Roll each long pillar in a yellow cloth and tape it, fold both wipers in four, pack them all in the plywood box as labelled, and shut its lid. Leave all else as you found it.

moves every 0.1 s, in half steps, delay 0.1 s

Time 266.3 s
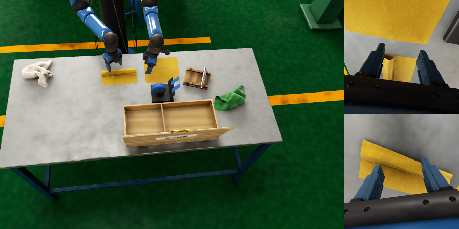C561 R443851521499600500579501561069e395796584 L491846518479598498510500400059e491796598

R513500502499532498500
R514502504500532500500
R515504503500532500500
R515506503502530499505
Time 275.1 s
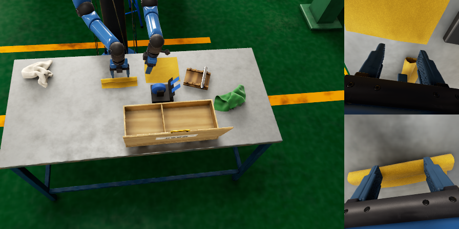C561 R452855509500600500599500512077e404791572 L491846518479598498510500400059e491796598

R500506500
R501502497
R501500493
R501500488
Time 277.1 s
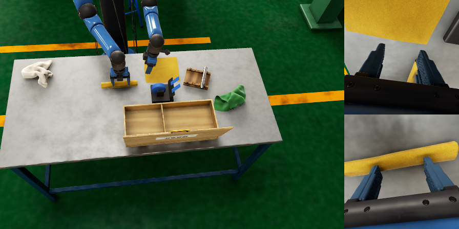C561 R454856495500600500599500511077e410784560 L491846518479598498510500400059e491796598

hold
hold
R498496501
R498490501
R500488504
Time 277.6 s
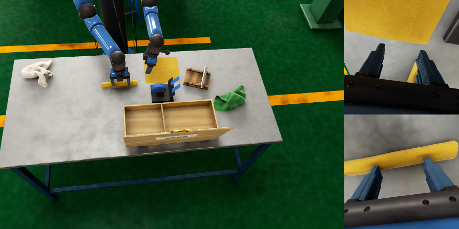C561 R454855495500600500599500512077e409784560 L491847518479598498510500400059e491796598

R500492509
R500494516
R497494520
R498498522
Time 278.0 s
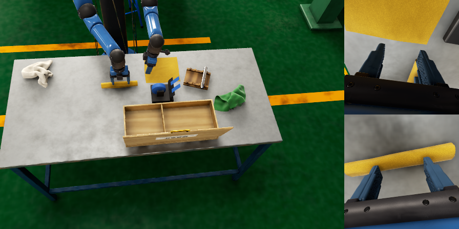C561 R454854497500600500599500512077e408786563 L491846518479598498510500400059e491796598

R500502521
R500504516
R498506513
R498508505
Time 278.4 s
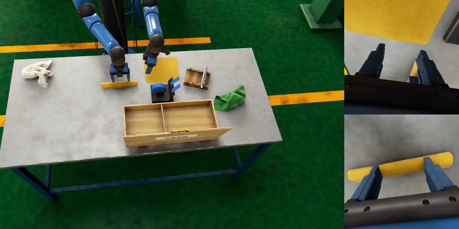C561 R453854501500600500599500511077e407788566 L491846518479598498510500400059e491796598

R501508502
R500506500
R500506500
R500504496
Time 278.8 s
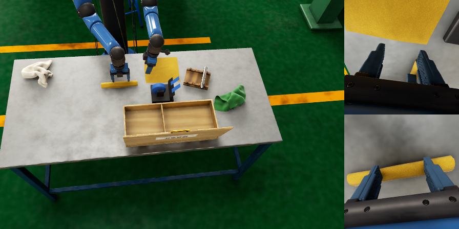C561 R453856502500600500599500512077e407788566 L491846518479598498510500400059e491796598

R501500493
R501500490
R501502486
R500502484
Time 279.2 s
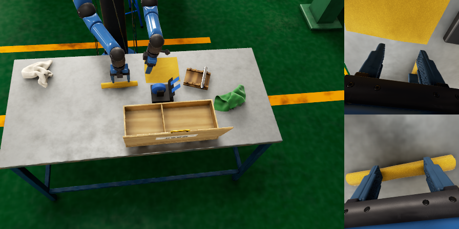C561 R453856500500600500599500512077e408787564 L491846518479598498510500400059e491796598

R501502486
R501502486
R501500486
R500502484
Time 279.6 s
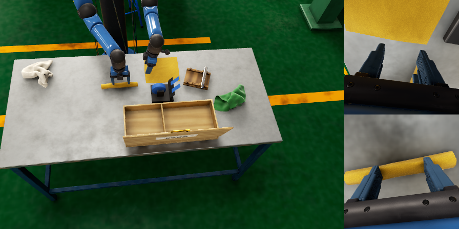C561 R454856496500600500599500512077e409785561 L491846518479598498510500400059e491796598

R500502484
R501502488
R501502490
hold
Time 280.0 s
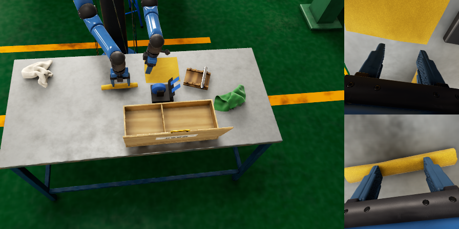C561 R454856494500600500599500512077e410783559 L491846518479598498510500400059e491796598

hold
hold
R500490500
R498480501500496500490
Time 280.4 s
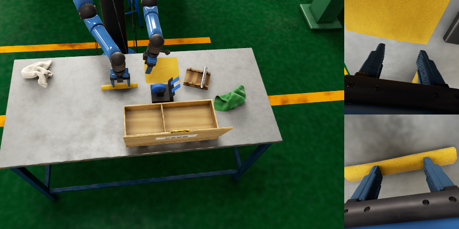C561 R454856493500600500599500512077e410783559 L491846518479598498510500400059e491796598

R498478501500484500493
R498480501500472500485
R497482499500466500500
R496486500500464500485
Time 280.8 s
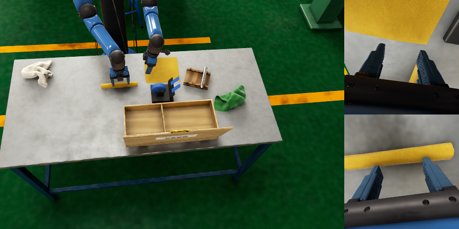C561 R454851493500600500597500526070e410784559 L491846518479598498510500400059e491796598

R494490501500464500500
R491492500500466500488
R489492501500466500500
R489492501500464500493
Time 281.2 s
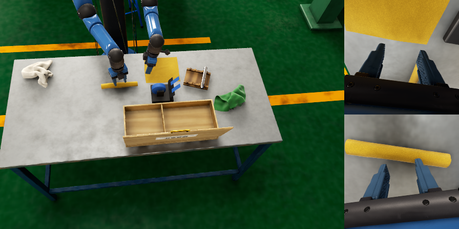C561 R452849493500600500586500551047e408784560 L491846518479598498510500400059e491796598

R489494501500464500500
R490492499500466500494
R490492499500466500500
R488492499498466501494
